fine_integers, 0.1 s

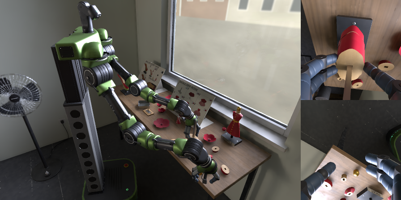R 567 -624 944, 7 15 -99, -91 42 0, 52, tips 0 -35 146, 12 33 146, -12 34 147. L 640 -281 918, 9 -30 -95, 92 38 -3, 41, tips 0 29 145, 12 -30 146, -12 -30 146. Base. Camera 230 -1175 1737, 12 86 -49, 99 -15 -2
56749,-62361,94444,-16149,25225,1298,5170,0,-3536,14573,1152,3329,14629,-1151,3360,14651,63952,-28102,91814,15913,23980,-2946,4116,0,2858,14480,1151,-2969,14631,-1152,-2967,14628,0,0,0

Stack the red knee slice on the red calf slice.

56737,-62351,94459,-16148,25223,1300,5202,0,-3590,14541,1152,3331,14650,-1151,3354,14658,63979,-28095,91828,15906,23963,-2933,4476,0,3151,14496,1152,-3204,14642,-1151,-3201,14638,-4,7,1
